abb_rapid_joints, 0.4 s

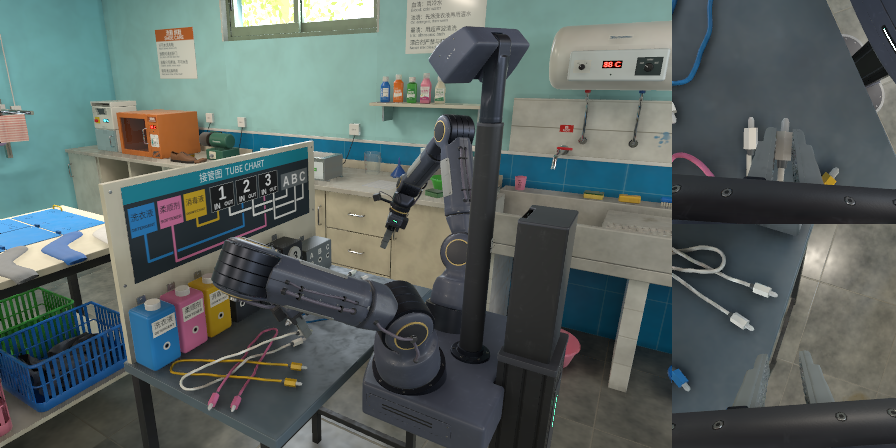R joints 2 16 -40 105 20 41 -78, 419 -425 117, 32 14 -94, 39 -92 0, 30. L joints 47 47 63 117 -44 59 -74, 360 129 64, -19 -38 -91, -90 44 0, 15. Torso joints 516. Base. Camera -293 976 691, 52 -80 -31, -84 -54 -1
T_ROB_R: MoveAbsJ [2.3,16.1,-39.9,105.4,20.4,41.4,-78.1], vmax, fine, tool0;
T_ROB_R: g_MoveTo 29.9;
T_ROB_L: MoveAbsJ [46.5,47.2,62.9,116.5,-43.6,58.9,-73.6], vmax, fine, tool0;
T_ROB_L: g_MoveTo 14.6;
Set_torso [515.7];
Set_base [0.0,0.0,0.0];

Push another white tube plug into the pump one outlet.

T_ROB_R: MoveAbsJ [2.1,16.0,-39.9,105.3,20.2,41.6,-77.9], vmax, fine, tool0;
T_ROB_L: MoveAbsJ [42.4,40.3,62.0,114.4,-39.4,51.5,-52.8], vmax, fine, tool0;
T_ROB_L: g_MoveTo 0.0;
Set_torso [514.7];
Set_base [0.1,-0.1,0.0];
